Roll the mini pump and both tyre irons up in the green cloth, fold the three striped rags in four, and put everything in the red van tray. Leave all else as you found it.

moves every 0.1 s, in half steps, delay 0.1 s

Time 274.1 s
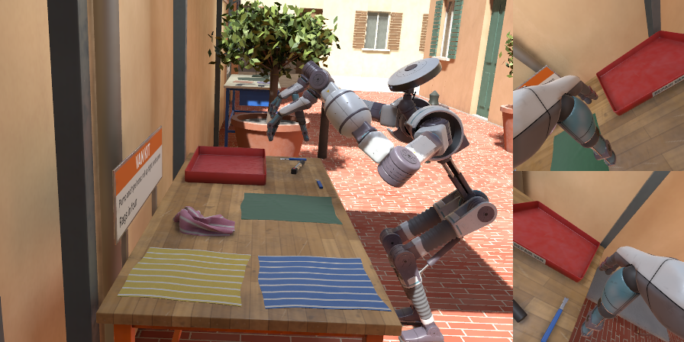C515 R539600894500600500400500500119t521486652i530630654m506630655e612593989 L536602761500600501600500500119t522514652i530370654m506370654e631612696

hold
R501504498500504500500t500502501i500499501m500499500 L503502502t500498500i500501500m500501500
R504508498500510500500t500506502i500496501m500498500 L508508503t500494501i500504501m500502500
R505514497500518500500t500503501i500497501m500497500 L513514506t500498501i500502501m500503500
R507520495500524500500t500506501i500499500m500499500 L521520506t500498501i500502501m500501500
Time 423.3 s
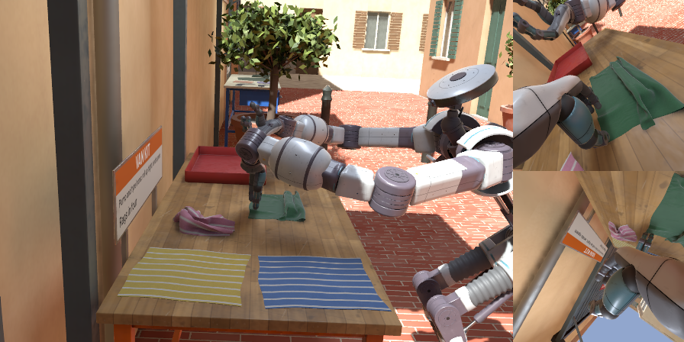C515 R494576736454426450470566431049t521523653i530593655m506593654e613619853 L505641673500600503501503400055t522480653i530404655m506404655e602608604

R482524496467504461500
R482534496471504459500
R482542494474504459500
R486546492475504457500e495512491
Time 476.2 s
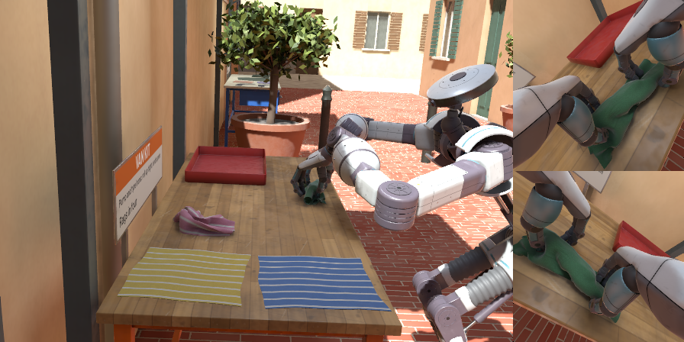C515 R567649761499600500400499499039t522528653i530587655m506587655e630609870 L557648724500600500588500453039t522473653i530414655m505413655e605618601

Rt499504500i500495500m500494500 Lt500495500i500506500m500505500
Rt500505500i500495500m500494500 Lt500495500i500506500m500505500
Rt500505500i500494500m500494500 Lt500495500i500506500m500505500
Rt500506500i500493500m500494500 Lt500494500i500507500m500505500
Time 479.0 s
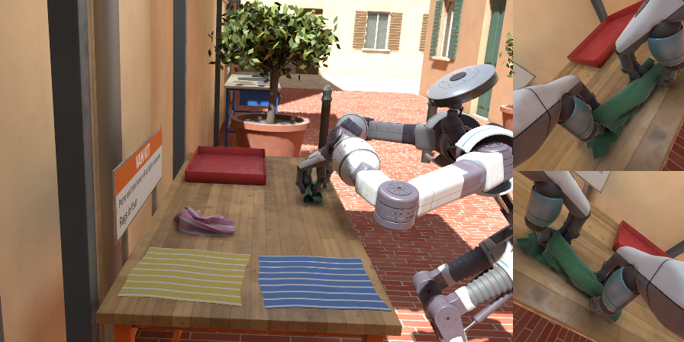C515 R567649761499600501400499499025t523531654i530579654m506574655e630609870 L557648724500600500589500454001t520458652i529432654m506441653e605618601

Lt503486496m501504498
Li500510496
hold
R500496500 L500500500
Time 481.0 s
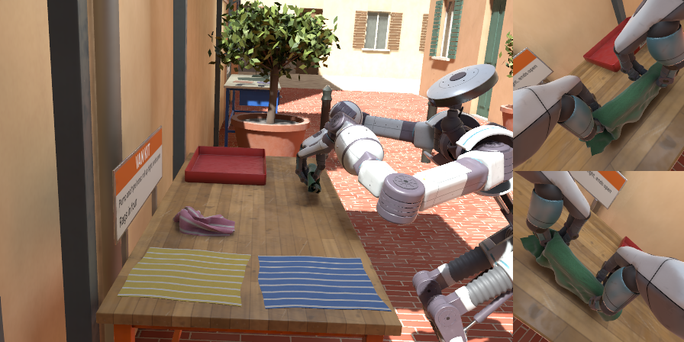C515 R559632754500600506401501484024t523531654i530578654m506574655e620601862 L554633716500600506594502467000t521455652i530437653m506441653e608611596

R480488477502494501500e479486478 L487492474503494500500
R480490477502496501500 L487494474503494500500
R480492477503496500500 L489494476503496500500
R481492475503494500500 L487494474503496500500e515492481
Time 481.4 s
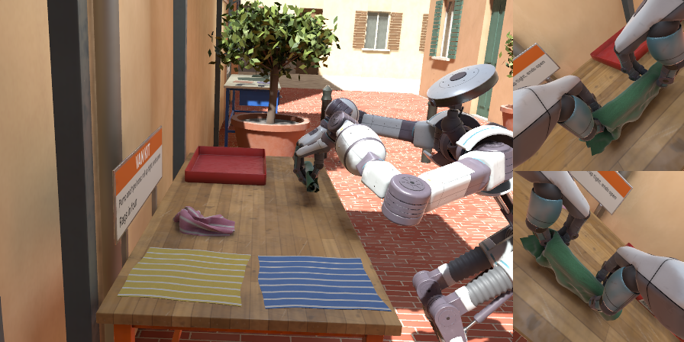C515 R555629749500600508402501481024t523531654i530578654m506574655e615599857 L552631711500600508596502472000t521455652i530437653m506441653e611611592

R480492474 L487496472
R481492472500496500500 L487496472500496500500
R481494472502494501500 L485498473503494500500
R479496471 L484498472503494500500
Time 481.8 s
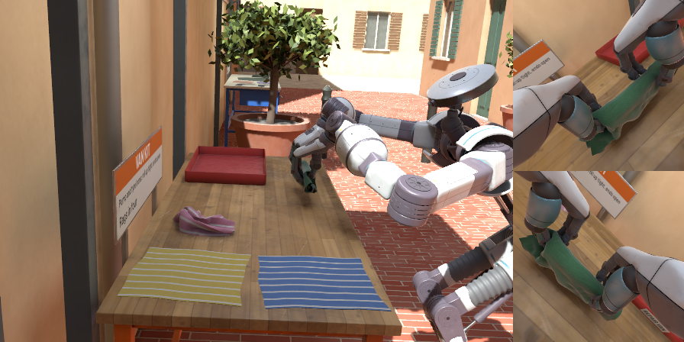C515 R550628743500600509403502477024t523532654i530578654m506574655e610598852 L549630705500600509597502474000t521455652i530437653m506441653e614610588

R479496471501496498500 L485498473
R483496476501496498500 L487498477500496500500
R489498481 L490498484
R495500491 L495498493
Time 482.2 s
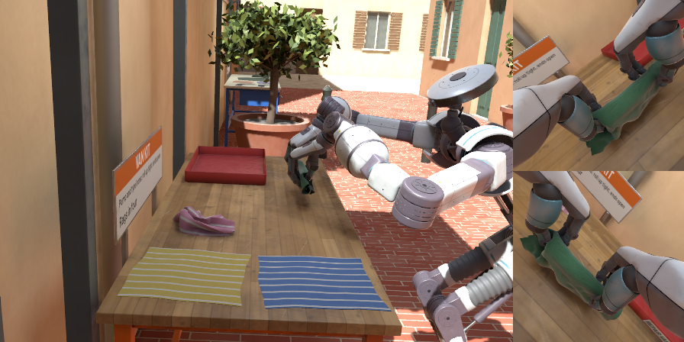C515 R546627738500599511403503474024t523532654i530578654m506574655e606598846 L546630699500600510597502478000t521455652i530437653m506441653e616611586

L498498499502500501500
R500500500500498500500
hold
L502500501
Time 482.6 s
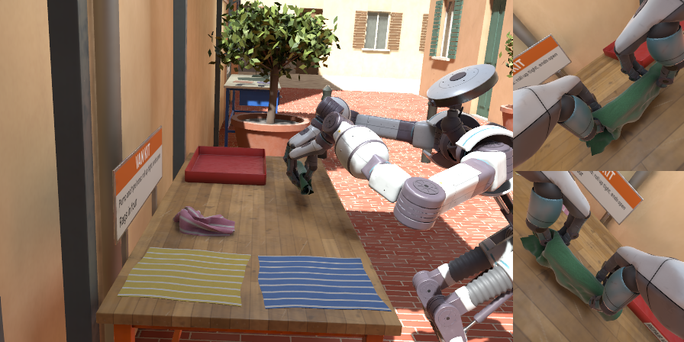C515 R546627737500599511404503474024t523532654i530578654m506574655e605598846 L545630699500599511597503478000t521455652i530437653m506441653e616611586

hold
hold
R501498498
R501500498e502492504
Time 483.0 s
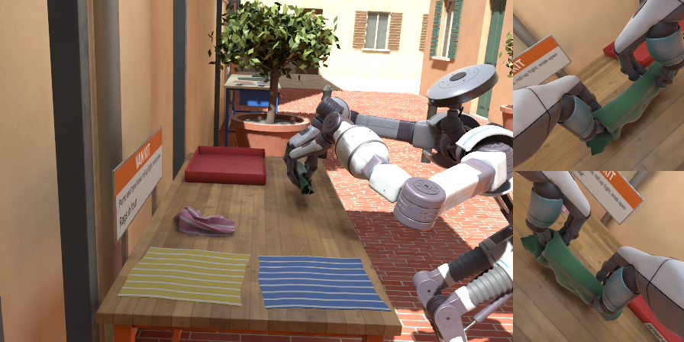C515 R546627737500599511404503474024t523532654i530578654m506574655e605598846 L545630699500599511597503478000t521455652i530437653m506441653e616611586

R501506498 L499506502498500499500
R500512500499500502500 L499512502
R497522500497500500500 L499520502497500500500
R497530500496500499500 L496526502
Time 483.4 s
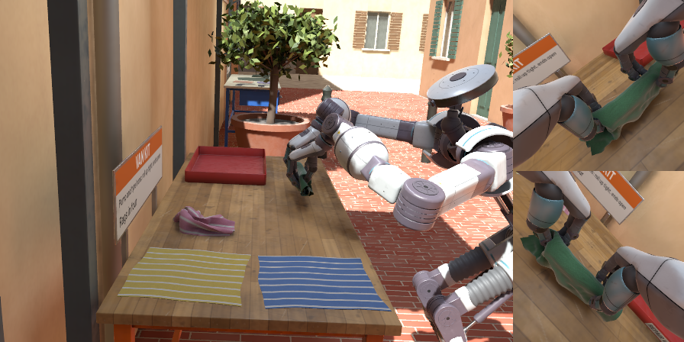C515 R546630737500600510403502474024t523532654i530578654m506574655e606599847 L545633699500600509597502478000t521455652i530437653m506441653e616612586

R496530499 L493526502496498499500e496504505
R493524499497498500500 L492522501496498499500e495500506
R492520501494498501500 L489516501497500500500e495500506
R490518500 L486514502497500500500
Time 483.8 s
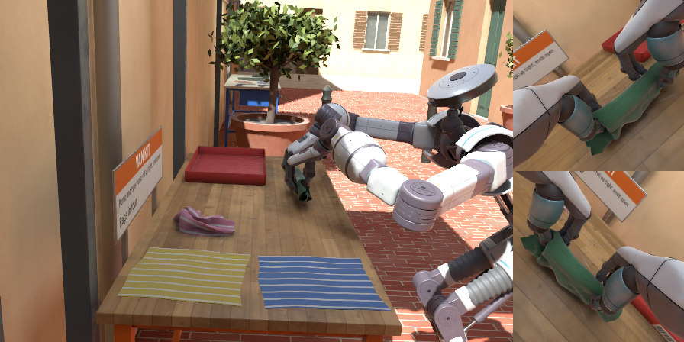C515 R544636737500600507404502474024t523532654i530578654m506574655e607602848 L543638699500600507597501478000t521455652i530437653m506441653e616613587

R483514499497500500500 L482510501497500500500
R478514498497500500500i500490497 L477510500497500500500
R477512500497500500500 L477508500497500500500
R477510500 L476508501497500500500
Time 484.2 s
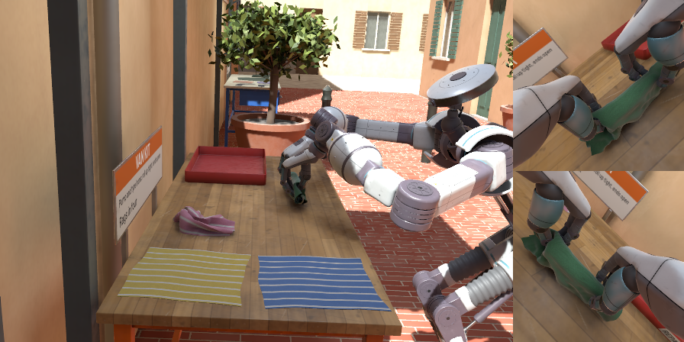C515 R540639737500600505403501474024t523532654i530578654m506574655e607605848 L539640699500600505597501478000t521455652i530437653m506441653e614613589

R477510500497500500500 L479508501
R480510500 L480508500
R480510500 L480508500
R478510498 L480508500
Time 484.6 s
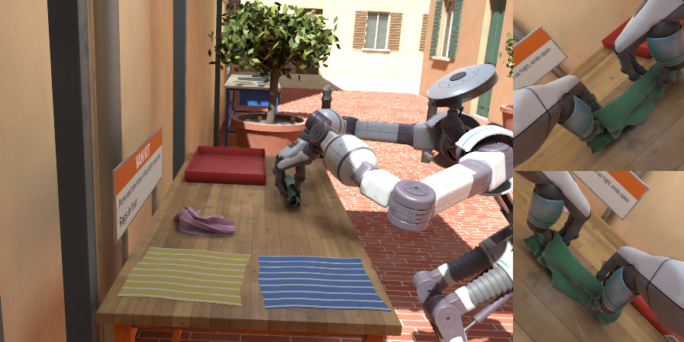C515 R535641737500600504403501474024t523532654i530578654m506574655e606607847 L534642699500600504597501477000t521455652i530437653m506441653e612614591

R478510498 L479508501
R479508501 L479508501
R482506501e498498499 L484506500
R488502499 L490504500
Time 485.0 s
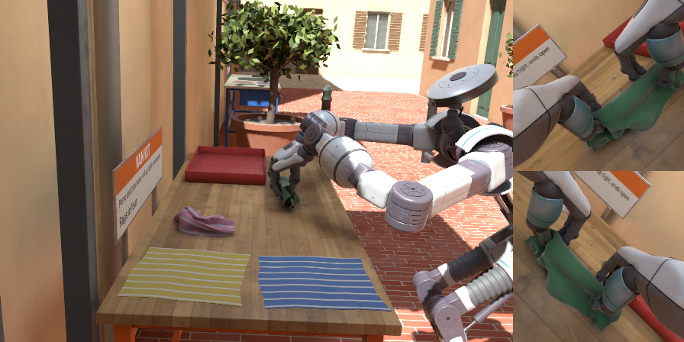C515 R530644737500600504403501474024t523532654i530578654m506574655e605607845 L530643699500600504597501478000t521455652i530437653m506441653e611615592

R494500498 L494502501
R498500499
L500500500
hold
hold
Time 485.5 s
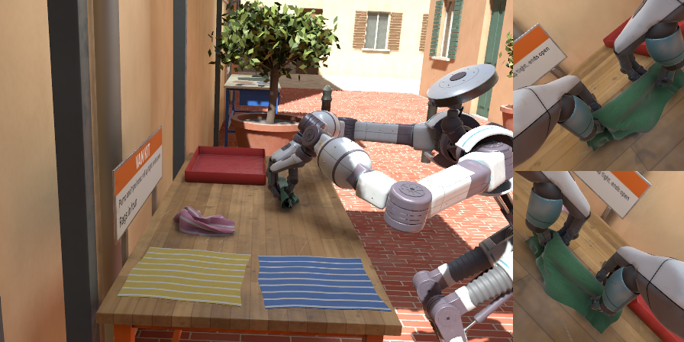C515 R530644737500600504403501474024t523532654i530578654m506574655e605607845 L529644699500600504597501477000t521455652i530437653m506441653e611616593

R500502500 L500502500
R500506500 L499506502
R497510500 L497510500
R497512500 L497514500
R498512499 L497512500
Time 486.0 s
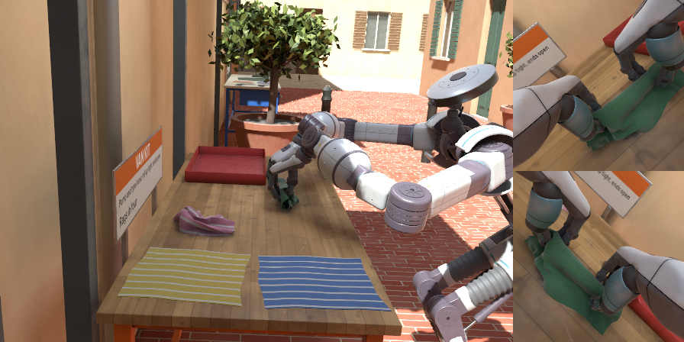C515 R529646737500600504403501474024t523532654i530578654m506574655e605608845 L529646699500600504597501478000t521455652i530437653m506441653e611617593

R498508499 L497508500
hold
L500502500
Le500490497
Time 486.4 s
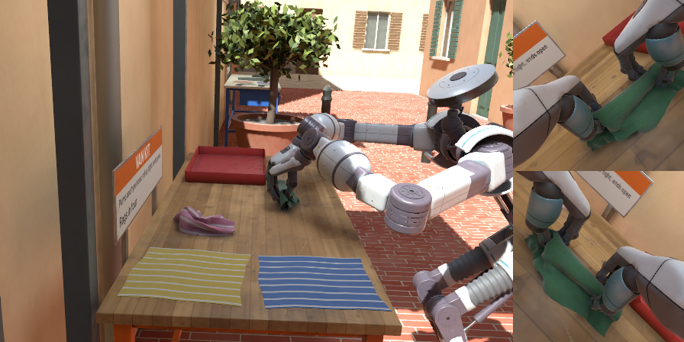C515 R529647737500600504403501474024t523532654i530578654m506574655e605609845 L528647699500600504597501478000t521455652i530437653m506441653e611617593

hold
R500500500
hold
hold
Ri499491498 Lm500504498
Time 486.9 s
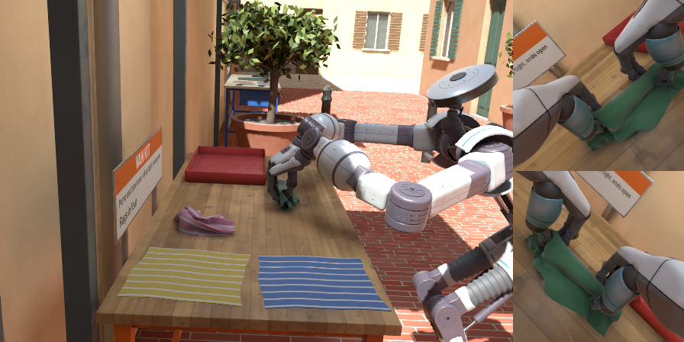C515 R529647737500600504403501474024t523532654i530578654m506574655e605609845 L528647699500600504597501478000t521455652i530437653m506441653e611616592

Rt500514497i499497499m500498498 Lt501495498i500498499m499496500
Rt499501499i500507500m500509499 Lt500509501i500490500m499484501
Rt499493499i500513500m500517499 Lt500519502i500476502m500470503
Rt499490500i500513501m500516500 Lt500521502i500480502m500478501
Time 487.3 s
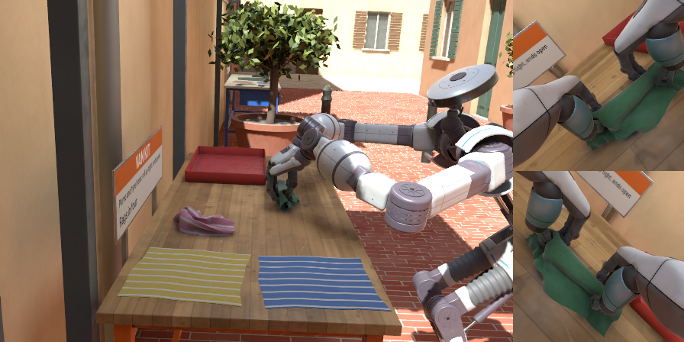C515 R529647737500600504403501474027t522533653i530582654m506580654e605609845 L528647699500600504597501478008t521459652i530430653m505430654e611616592

R500500500t499491500i500509500 Lt500512501i500484501m500486500
Rt500496500i500503500m500503500 Lm500495499
Rt500499500
Ri500499500
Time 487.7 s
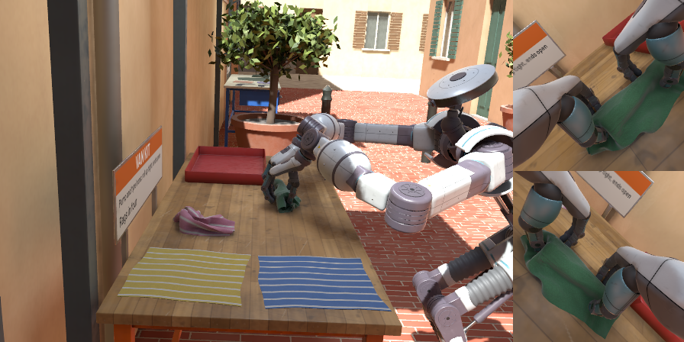C515 R529647737500600504403501474049t521523653i530593655m505593655e605609845 L528647699500600504597501478045t521475653i530410655m506410655e611616592

Lm500499500
hold
hold
hold
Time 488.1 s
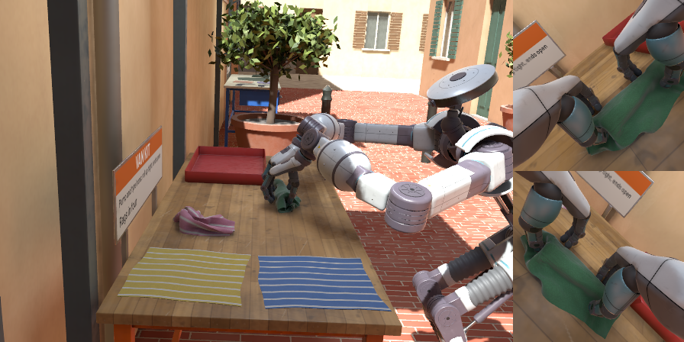C515 R529647737500600504403501474049t521523653i530592655m505593655e605609845 L528647699500600504597501478046t521475654i530409655m506409655e611616592

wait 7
R500492500 L500492500
R500482500 L500480500t500501500i500499500m500499500
R503468500 L500468500
R503462500t500499500i500501500e499476502 L501462498
R502466501 L502466497t500502500i500498500m500498500
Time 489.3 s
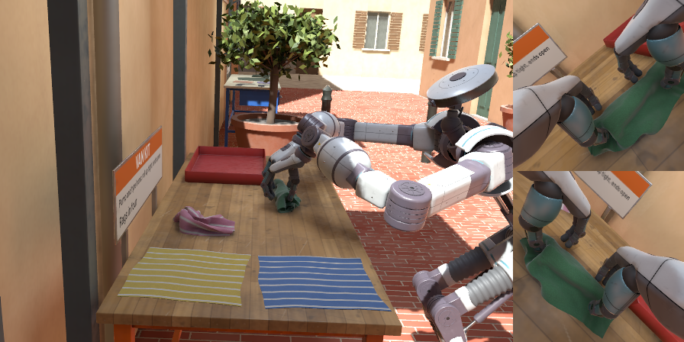C515 R529642737500600504403501474049t521523653i530592655m505593655e605606845 L528642699500600504597501478047t521476653i530408655m506408655e610613593

R502474501500496500500m500501500 L502474497498504499500
R502482501500486500500 L501482498499514502500i500499500
R503486502497478500500i500501500 L502486497499522502500
R506490502497474500500 L504490495500528500500i500499500
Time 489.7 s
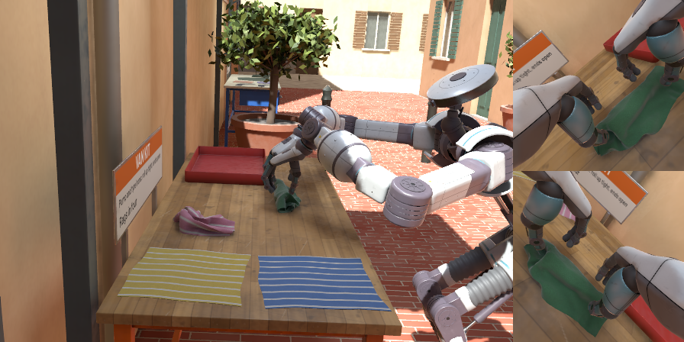C515 R530637737499600504406501467050t521523653i530593655m505594655e606604846 L529637698499600503596502471050t521477653i530407655m506406655e611612592

R508490503497474500500 L507490495500528500500
R508492506497474500500 L508492493500528503500
R508492506497472500500t500499500m500501500 L508492493500528503500t500501500m500499500
R509492507498472499500e512498514 L510494490500528500500
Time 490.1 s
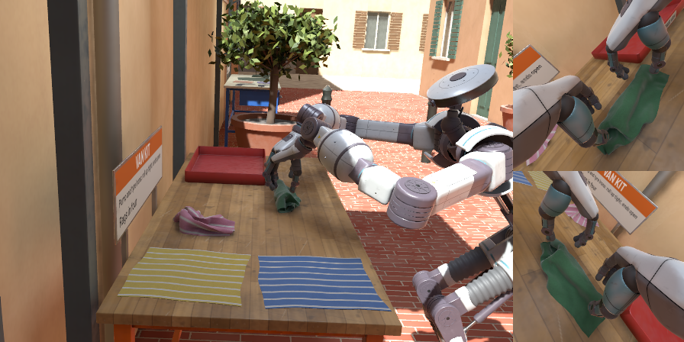C515 R531635738498600502414499449051t521523653i530594655m505594655e609606850 L530635697499600503587503451051t521477653i530406655m506406655e614612589

R511494509498474499500t500499500i500501500e513498516 L512494491500528500500
R513494510497474500500t500499500e515504517 L513494490500528500500t500501500i500499500m500499500
R514496508497472500500t500499500m500501500e513506516 L514496488500528500500
R515498510498472499500 L513498487500528500500
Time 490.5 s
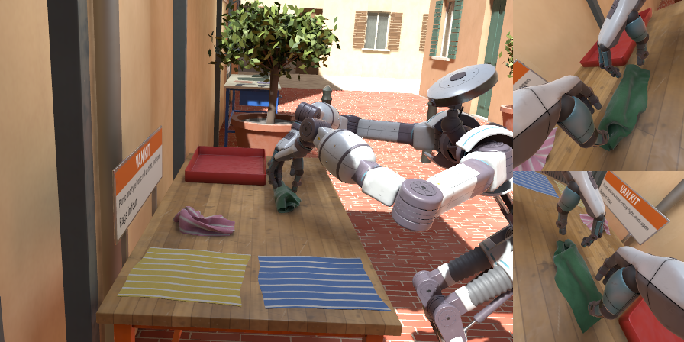C515 R534633740497600500427498432053t521522653i530595655m505595655e612606853 L533633695499600503575503433053t521478653i530405655m506405655e616612586

R515498510498474499500t500499500i500501500 L513498487500528500500t500501500
R515496510497474500500 L516496487500528500500e511498489
R517496511497474500500 L517498488500528500500
R515498510498478499500 L514498488500522500500
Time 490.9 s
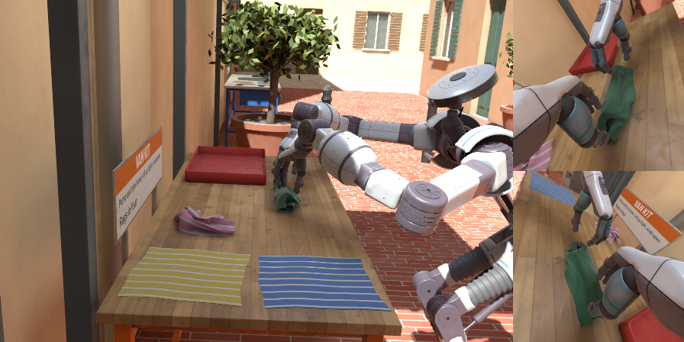C515 R537632742497600498442497418054t521521653i530595655m505595655e614608856 L536632692498600503558504419054t521479653i530405655m505405655e619613584

R509502507498486499500 L510500490500514500500
R505502504498492499500 L504502495500508500500
R502500501
hold
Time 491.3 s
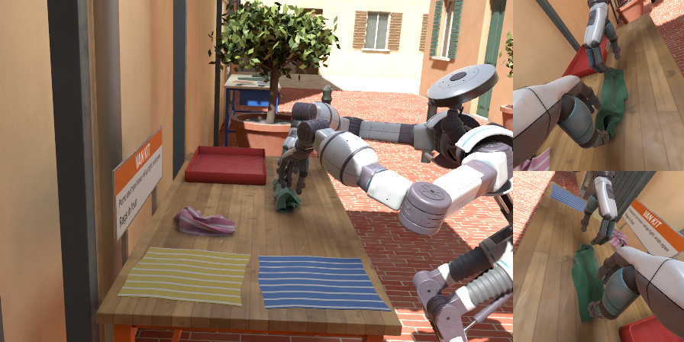C515 R539632743498600497451496413054t521521653i530596655m505595655e615609857 L538633690498600503550504413054t521479653i530405655m505405655e619614583

hold
R502504494500496500500
R503508487500488500500
R506514479500480500500 L500500500
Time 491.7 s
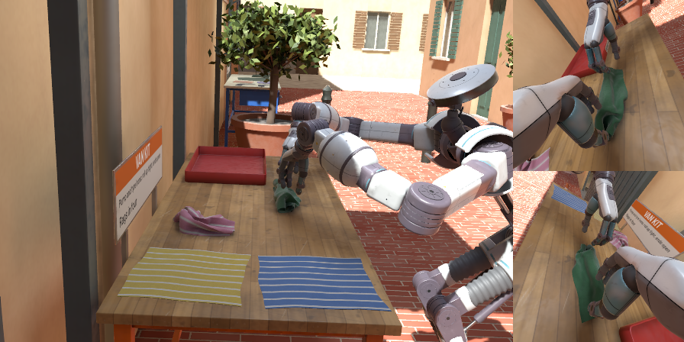C515 R540633742498600497453496412054t521521653i530596655m505595655e614609856 L538632691498600503550504414054t521479653i530405655m505405655e619613583

R507518475501476498500
R507520475501472498500
R507518478500472500500e483510479
R506518479500472500500e486510482
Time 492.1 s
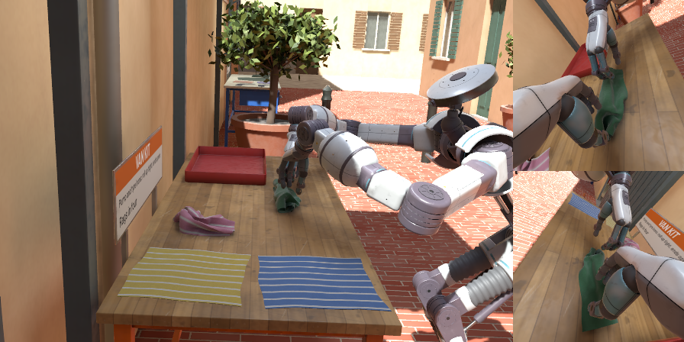C515 R541637737499600497471497404054t521521653i530596655m505595655e611612851 L538632691498600503550504414054t521479653i530405655m505405655e619614583

R505518481500472500500e485512478
R504522485500472500500
R504522488500474500500
R502522491500476500500
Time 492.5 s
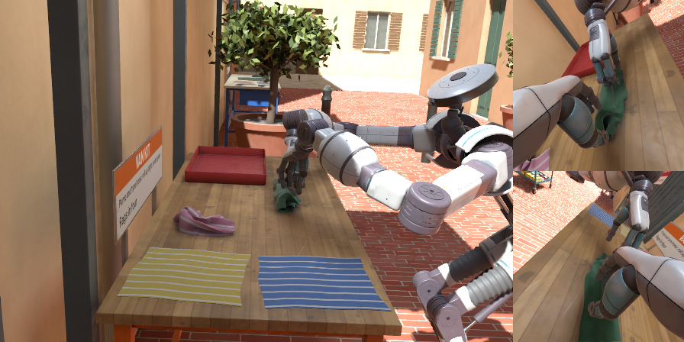C515 R542641733499600497492497400054t521521653i530596655m505595655e607616847 L538632691498600503550504414054t521479653i530405655m505405655e619613583

R501520496501480498500
R501522496501488498500
R501522496
R498524499
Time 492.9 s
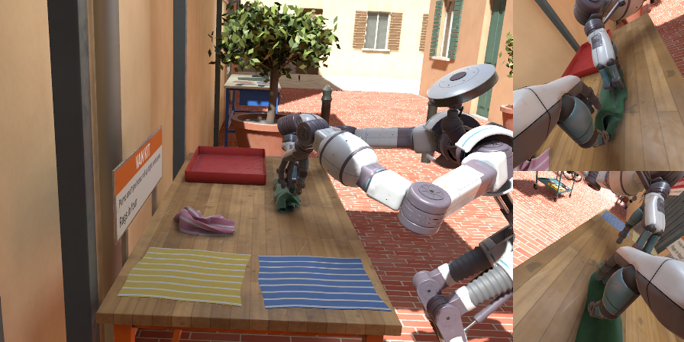C515 R543646732500600497504497400054t521521653i530596655m505595655e606619844 L538632691498600503550504414054t521479653i530405655m505405655e619613583

R500522500
R500518500
R500514500
hold
